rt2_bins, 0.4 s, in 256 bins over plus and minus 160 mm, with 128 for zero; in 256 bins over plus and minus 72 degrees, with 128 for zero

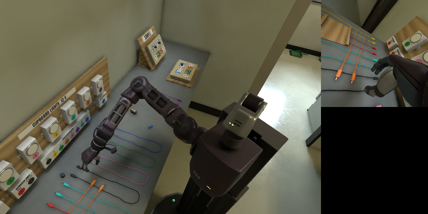R 393 -413 115, 0 0 -100, 100 2 0, 38, tips 12 14 104, 20 64 105, 5 65 105, -8 34 55, -18 33 50. Base. Camera 526 120 1026, -51 -50 -70, -76 64 10

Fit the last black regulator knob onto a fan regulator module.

0 138 120 127 128 128 128 136 128 128 128 128 128 128 128 128 128 128 128 128 128 128 128 128 128 128
